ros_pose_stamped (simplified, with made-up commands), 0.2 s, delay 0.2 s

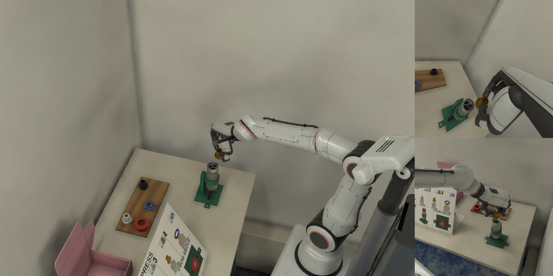R 541 -150 248, 6 2 -100, 77 -64 4, 9, tips 24 44 154, 25 84 157, 9 64 89, -14 60 80, -31 60 72. Base. Camera 24 1007 1593, 31 -63 -71, -88 -47 3
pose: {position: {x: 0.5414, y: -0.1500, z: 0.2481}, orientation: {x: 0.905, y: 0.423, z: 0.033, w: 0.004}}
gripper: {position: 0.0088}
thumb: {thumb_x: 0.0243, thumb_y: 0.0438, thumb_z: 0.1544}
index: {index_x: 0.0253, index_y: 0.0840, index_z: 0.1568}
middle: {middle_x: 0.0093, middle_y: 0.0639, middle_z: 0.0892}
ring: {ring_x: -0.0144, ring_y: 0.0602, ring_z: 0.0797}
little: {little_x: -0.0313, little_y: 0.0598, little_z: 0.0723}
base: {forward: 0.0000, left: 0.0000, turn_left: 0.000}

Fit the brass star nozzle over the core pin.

pose: {position: {x: 0.5232, y: -0.1624, z: 0.2321}, orientation: {x: 0.904, y: 0.427, z: 0.020, w: 0.007}}
gripper: {position: 0.0000}
thumb: {thumb_x: 0.0252, thumb_y: 0.0508, thumb_z: 0.1521}
index: {index_x: 0.0263, index_y: 0.0764, index_z: 0.1535}
middle: {middle_x: 0.0093, middle_y: 0.0640, middle_z: 0.0891}
ring: {ring_x: -0.0147, ring_y: 0.0605, ring_z: 0.0793}
little: {little_x: -0.0304, little_y: 0.0589, little_z: 0.0729}
base: {forward: -0.0002, left: 0.0001, turn_left: 0.000}
